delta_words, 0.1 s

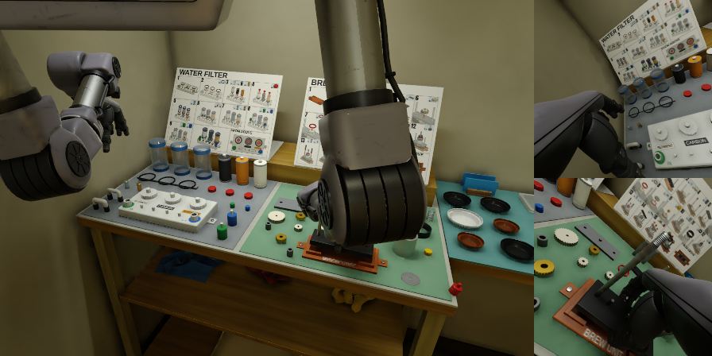R 183 524 670, 4 100 -8, 33 7 94, 50, tips 14 14 124, 23 79 125, 5 79 125, -12 43 55, -28 40 51. L -400 333 844, 0 100 0, 3 0 -100, 96, tips 15 12 123, 26 -105 124, 5 -106 125, -16 -106 122, -40 -102 103. Base. Camera 569, 0 47 88, 100 -1 0

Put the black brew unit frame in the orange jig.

R down 1 tipaway 0 close 15t503536491i499482497m500482495r500500500l500500500 L right 0 B500500500
